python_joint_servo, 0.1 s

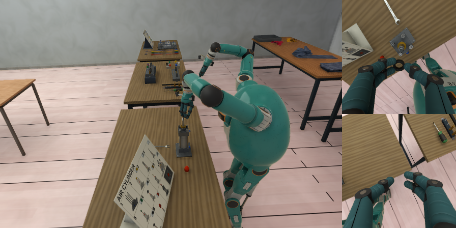R joints 91 123 -53 127 -71 86 -48, 325 -421 338, 41 -9 -91, -18 -98 1, 21, tips 0 -19 145, 12 19 146, -12 18 147. L joints 129 59 -93 109 -60 86 -48, 385 107 282, 3 6 -100, -49 -87 -7, 16, tips 0 19 145, 12 -14 146, -12 -15 147. Torso joints 482. Base. Camera 286 1203 940, 15 -85 -51, -99 -15 -3
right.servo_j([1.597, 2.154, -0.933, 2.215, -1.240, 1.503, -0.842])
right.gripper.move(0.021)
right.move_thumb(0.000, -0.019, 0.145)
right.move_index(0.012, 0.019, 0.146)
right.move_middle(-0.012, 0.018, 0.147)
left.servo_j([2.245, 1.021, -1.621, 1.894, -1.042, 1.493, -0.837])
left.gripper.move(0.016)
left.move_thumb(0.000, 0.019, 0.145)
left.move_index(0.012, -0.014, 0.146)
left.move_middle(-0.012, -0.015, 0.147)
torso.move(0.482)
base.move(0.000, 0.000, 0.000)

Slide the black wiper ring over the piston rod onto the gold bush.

left.servo_j([2.218, 0.988, -1.615, 1.823, -1.036, 1.488, -0.866])
left.gripper.move(0.002)
left.move_thumb(0.000, 0.008, 0.141)
left.move_index(0.012, -0.006, 0.143)
left.move_middle(-0.012, -0.005, 0.143)
